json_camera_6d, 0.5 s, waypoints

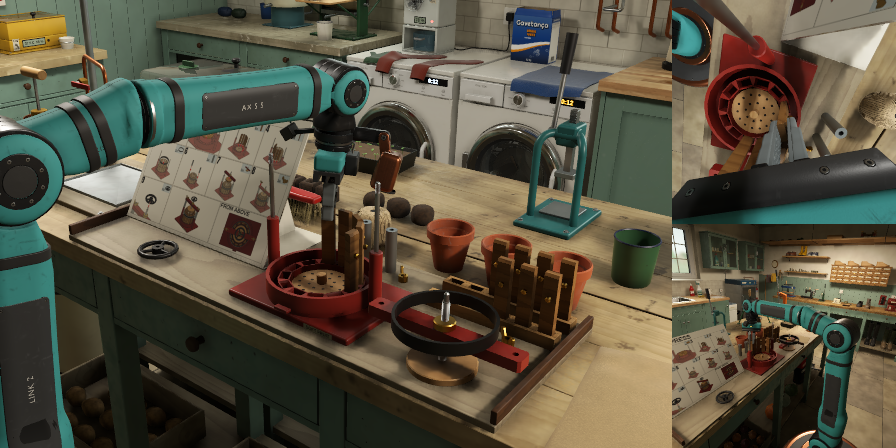R -13 -22 1352, -7 91 40, 16 -39 91, 11. Camera 660, 0 -92 -39
{"arm": {"position": [-0.013, -0.022, 1.352], "rotation": [-0.985, -0.128, 0.115, 0.157, -0.388, 0.908], "gripper": 0.011}}

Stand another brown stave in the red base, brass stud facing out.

{"arm": {"position": [-0.013, -0.025, 1.350], "rotation": [-0.984, -0.131, 0.123, 0.165, -0.387, 0.907], "gripper": 0.022}}
